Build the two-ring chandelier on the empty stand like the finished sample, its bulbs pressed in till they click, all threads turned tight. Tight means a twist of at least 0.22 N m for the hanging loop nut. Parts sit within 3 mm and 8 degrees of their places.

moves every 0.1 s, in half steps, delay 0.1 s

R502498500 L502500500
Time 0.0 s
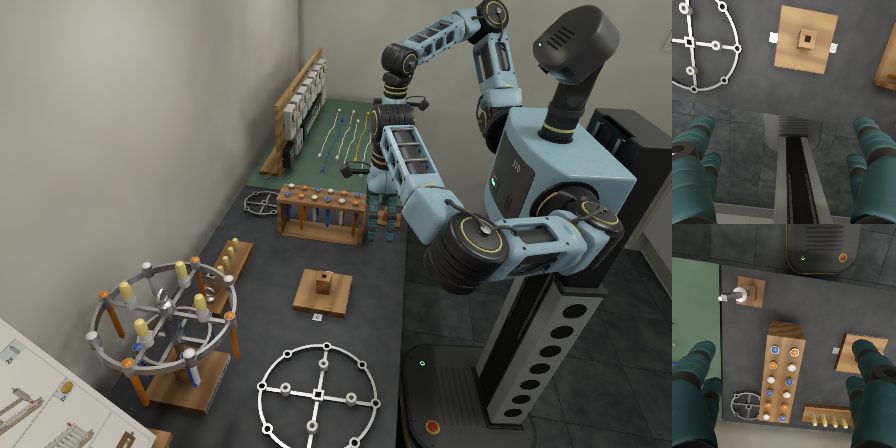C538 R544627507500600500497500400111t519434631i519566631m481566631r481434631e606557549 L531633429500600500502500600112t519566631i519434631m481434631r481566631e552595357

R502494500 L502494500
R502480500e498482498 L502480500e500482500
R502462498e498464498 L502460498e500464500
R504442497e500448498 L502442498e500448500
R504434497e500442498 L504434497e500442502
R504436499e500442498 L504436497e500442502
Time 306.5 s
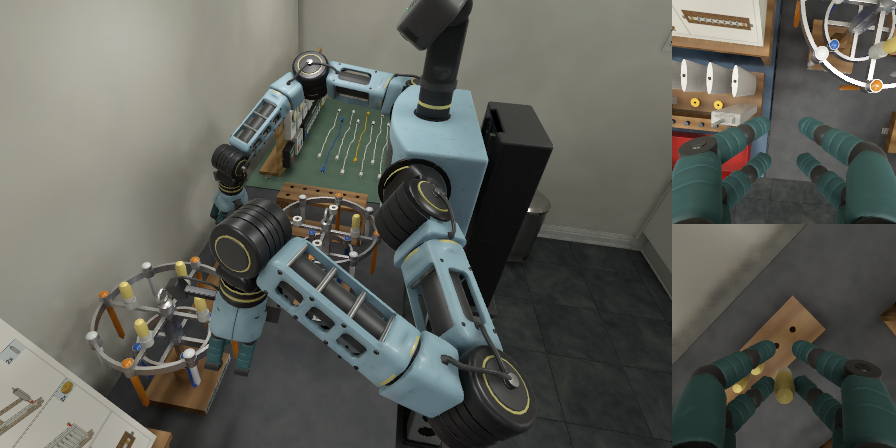C538 R439674474486598516580501560013t519485631i519515631m481516632r481484632e491586514 L471625335481598502507499600023t518519631i519481631m481481631r481520631e546605309

R588376495502490498500r500503499
R588376495500490498500m500497499
R588378495500490498500
R592380494500490498500m500497498r500504498
R598388489502488498500
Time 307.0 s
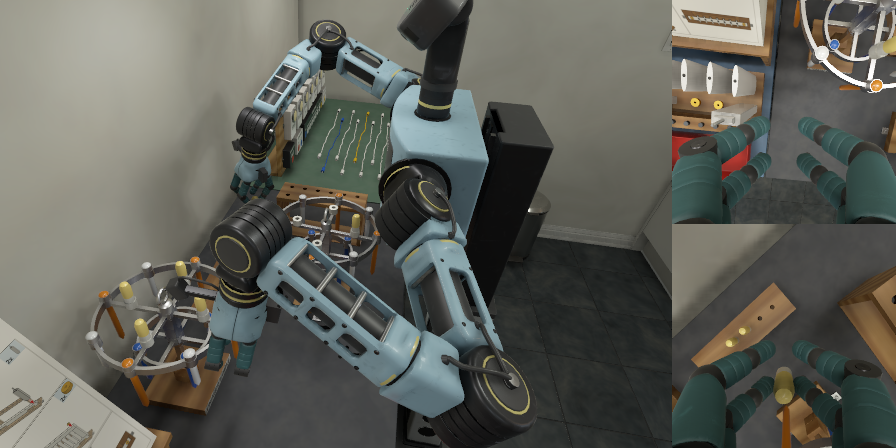C538 R455650472485598515575502566013t519485631i519515631m481515632r481484632e500570524 L471625335481598502507499600023t518519631i519481631m481481631r481520631e546605309

R607414475502486498500
R612444454502484498500m500496499r500504499
R602470423502484498500
R586488400500484498500
R565496395499486496500
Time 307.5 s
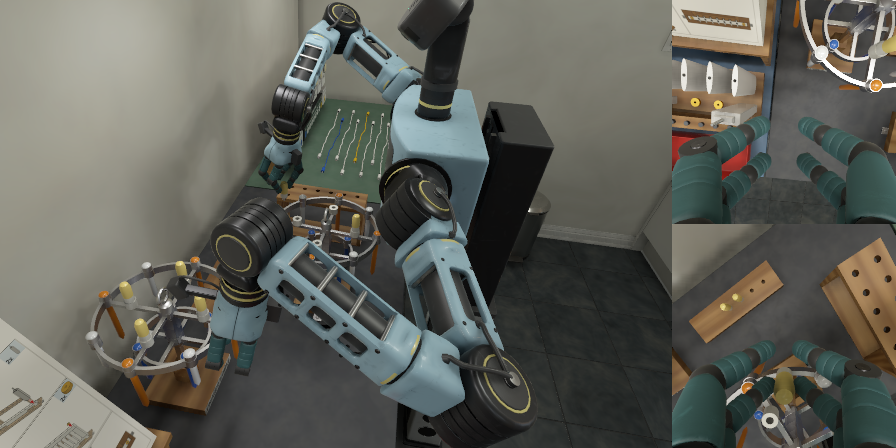C538 R474636464483598514569501573013t519485631i519515631m481516631r481485631e507560527 L472625335480598502507499600023t518519631i519481631m481481631r481520631e546605309

R547500408499488496500m500495499e470486424
R530500438
Rr500505498 L503498504
Rm500495498
hold
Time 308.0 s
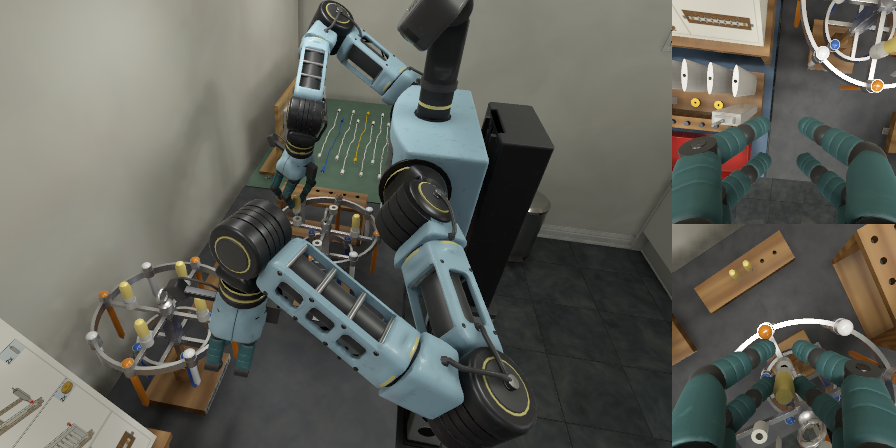C538 R482636450484598514564500577013t519485631i519515631m481515632r481485631e502557514 L471625335480598502507499600023t518519631i519481631m481481631r481520631e546605309

hold
hold
R502510500
R502518502
R502526502r500506498
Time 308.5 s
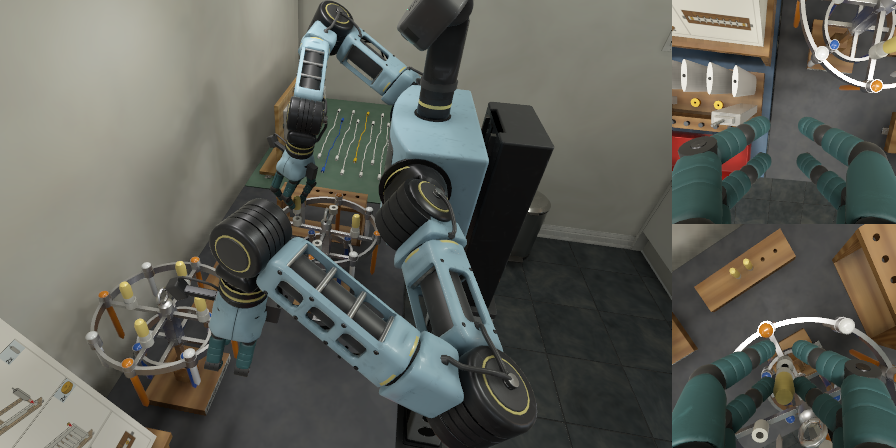C538 R482637450484598513564500577013t519485631i519515631m481515631r481485631e502558514 L471625335480598502507499600023t518519631i519481631m481481631r481520631e546605309

R502526502m500494498
R502520502
hold
hold
hold
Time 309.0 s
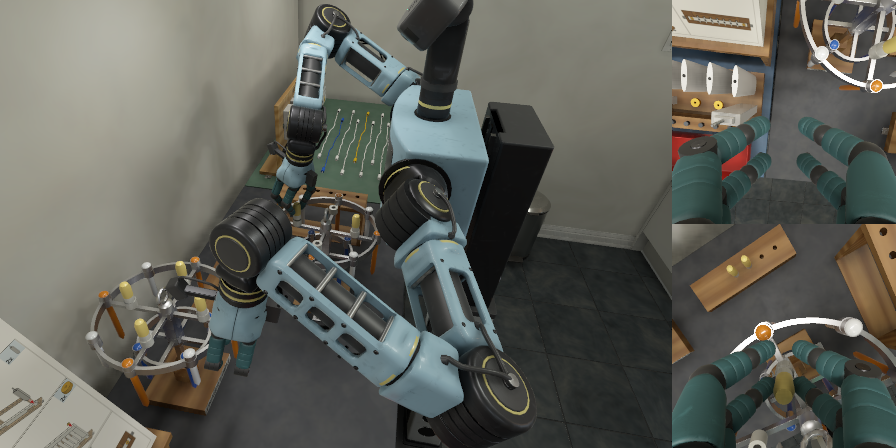C538 R481641450484598513564500577013t519485631i519515631m481515631r481485631e500559513 L471625335480598502507499600023t518519631i519481631m481481631r481520631e546605309

hold
Rr500507498
hold
Rt500490500i500510500m500505498r500496499
Rm500507498r500494499
Rm500507499r500492499
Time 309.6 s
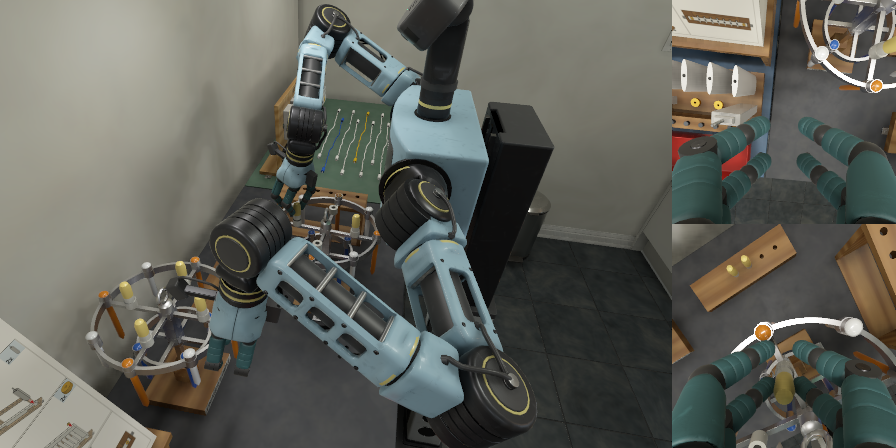C538 R482641450484598513564500577017t519483631i519517631m481516631r481484631e500559513 L471625335480598502507499600023t518519631i519481631m481481631r481520631e546605309

Rm500506500r500493500
Rm500504501
Rr500498501
R502490502m500501501r500499501
R502476502
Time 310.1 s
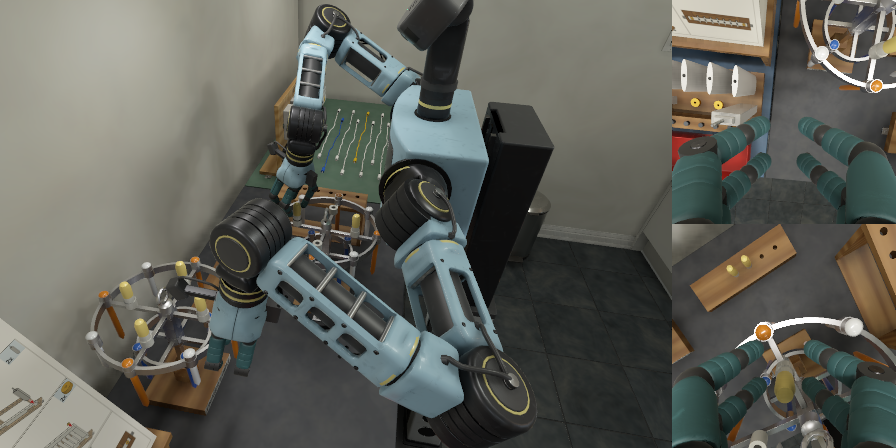C538 R482641450484598513564500577033t519476631i519525631m481524630r481476631e500559513 L471625335480598502507499600023t518519631i519481631m481481631r481520631e546605309

R502464502
R502456502
R505462503
hold
R502488502
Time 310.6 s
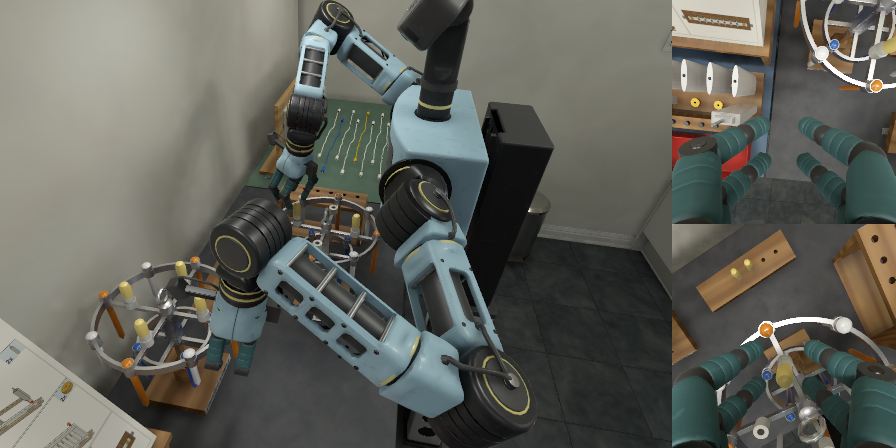C538 R482634450484598513564500577033t519476631i519525631m481524631r481475631e502557514 L471625335480598502507499600023t518519631i519481631m481481631r481520631e546605309

hold
Rt500505500i500496500m500496500r500505500
hold
Ri500496500m500496500r500505500
Rt500505500i500496500m500496500r500505500
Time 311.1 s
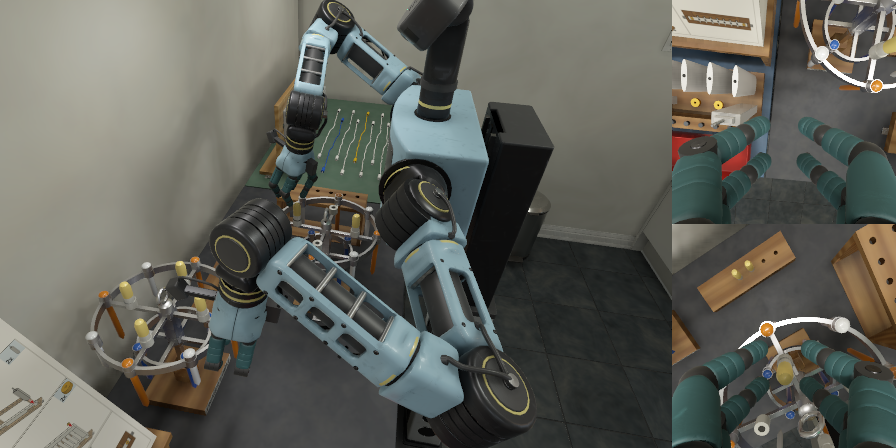C538 R482633449484598513564500577025t519480631i519522631m481521631r481479631e502557515 L471625335480598502507499600023t518519631i519481631m481481631r481520631e546605309

Ri500496500m500496500r500505500
Rt500505500i500496500m500496500r500505500
Rt500505500i500496500m500496500r500505500
Rt500505500i500496500m500496500r500505500
Rt500505500i500496500m500496500r500505500
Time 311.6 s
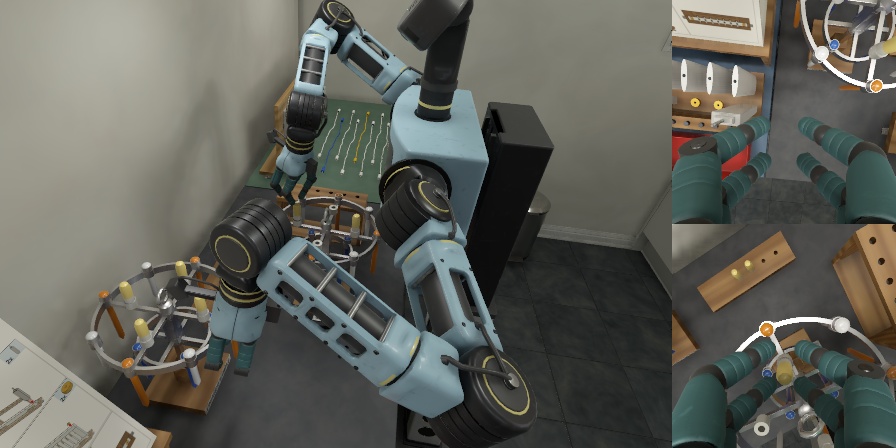C538 R482633449484598513564500577013t519487631i519516631m481516631r481486631e502557515 L471625335480598502507499600023t518519631i519481631m481481631r481520631e546605309

Rt500505500i500496500m500496500r500505500
Rt500505500i500496500m500496500r500505500
Rt500505500i500496500m500496500r500505500
Rt500504500i500496500m500496500r500505500
Ri500496500m500496500
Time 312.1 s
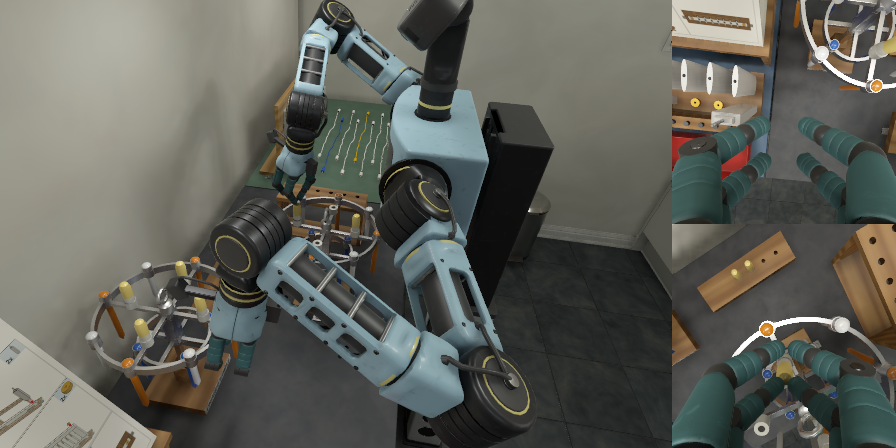C538 R482633449484598513564500577000t519494631i519511631m481510631r481493631e502557515 L471625335480598502507499600023t518519631i519481631m481481631r481520631e546605309

Ri500496500m500496500
Ri500496500m500501500
Ri500497500m500499500r500502499
Rt500504498i500495498m500494498r500507497
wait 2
R499506504
R495512505
R491518506
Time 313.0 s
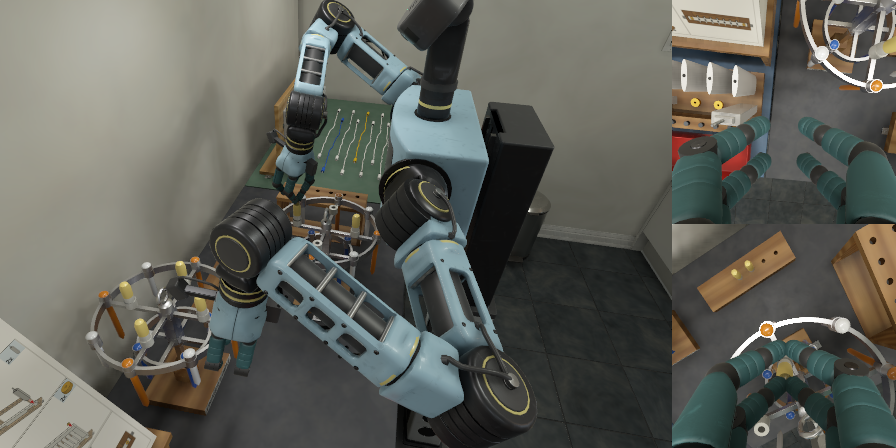C538 R481634450484598513564500577000t519495631i519508631m481508631r481496631e502557515 L471625335480598502507499600023t518519631i519481631m481481631r481520631e546605309

R489520504
R490522504
R494524503
R498526502i500496498
R499530504
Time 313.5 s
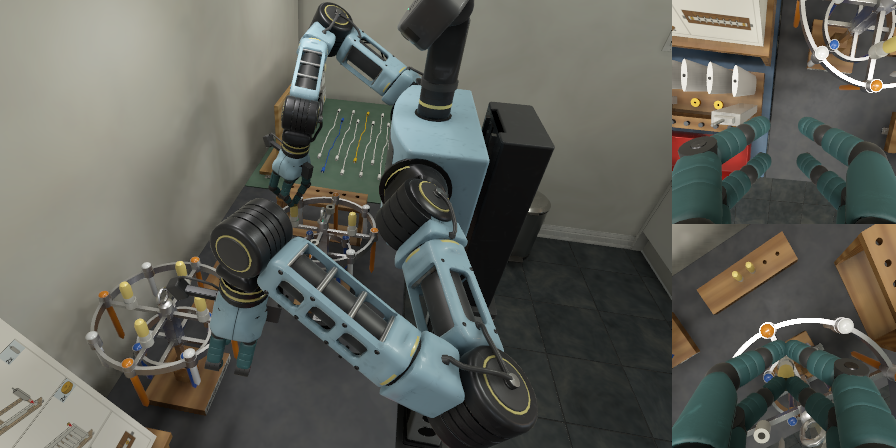C538 R479636450484598513564500577000t519495631i519508631m481509631r481495631e501559515 L472625335480598502507499600023t518519631i519481631m481481631r481520631e546605309

hold
R503526504t500503499m500494498
R507514503i500496498
R509502503
R509490503
R509480503t500502499i500497498
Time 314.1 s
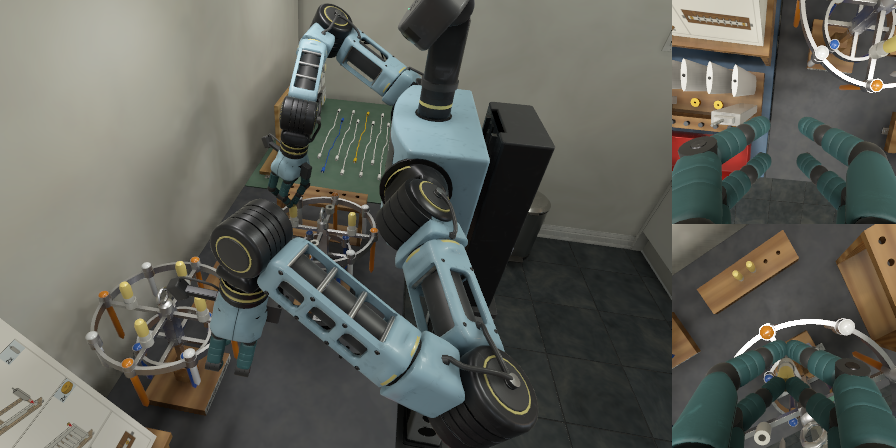C538 R479637450485598512564500577000t519496631i519508631m481509630r481494631e501559515 L471625335480598502507499600023t518519631i519481631m481481631r481520631e546605309

R509480503t500496499i500501499m500499499r500501499
Rt500486500i500510500m500508500r500490500
Rt500481500i500516500m500515500r500482500
Rt500484501i500514501r500483500
Rm500509500
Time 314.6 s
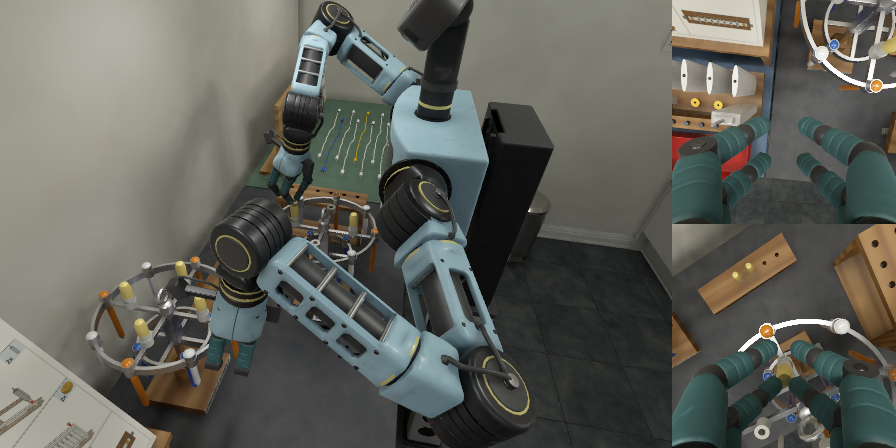C538 R480634450484598513564500577016t519484631i519516631m481515631r481487631e502558515 L471625335480598502507499600023t518519631i519481631m481481631r481520631e546605309

Rt500497500
Ri500501500m500502500
Rt500501500
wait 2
R502516500
R504532499
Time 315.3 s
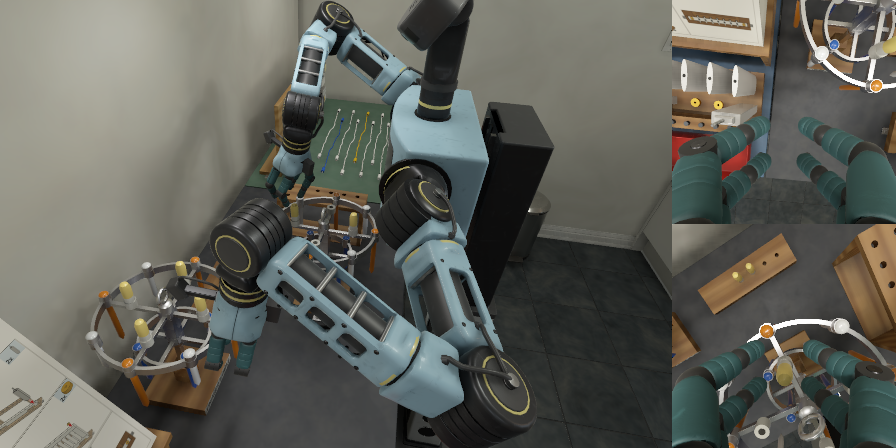C538 R480634450484598513564500577031t519476631i519524631m481524631r481476631e502558515 L471625335480598502507499600023t518519631i519481631m481481631r481520631e546605309

R504546499
R504548501
R504536501
hold
hold
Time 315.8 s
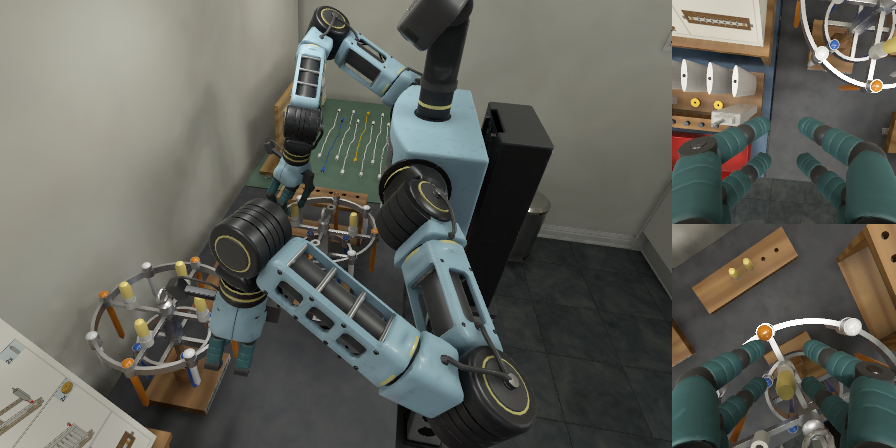C538 R480641450484598513564500577031t519476631i519524631m481524631r481476631e500561513 L471625335480598502507499600023t518519631i519481631m481481631r481520631e546605309

Rt500505500i500495500m500495500r500505500
hold
R502500502t500505500i500495500r500505500
Rt500506500i500495500m500495500r500505500
Rt500504500i500495500m500495500r500505500
